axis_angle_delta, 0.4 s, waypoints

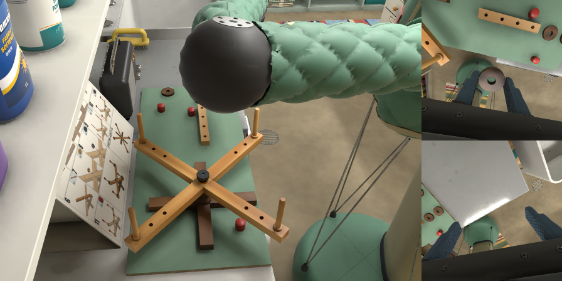R 733 -333 270, 0 0 -100, 0 -100 0, 110. L 525 103 194, 1 -1 -100, 31 -95 1, 43. Camera 399 1017 769, 17 -73 -66, -97 -24 1

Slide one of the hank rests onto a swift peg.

right position: 0.0 0.1 0.0; rotation: -0.77 -0.63 -0.03 0.1
left position: -5.3 11.5 2.3; rotation: 0.71 0.69 0.12 0.5; gripper: 3.8
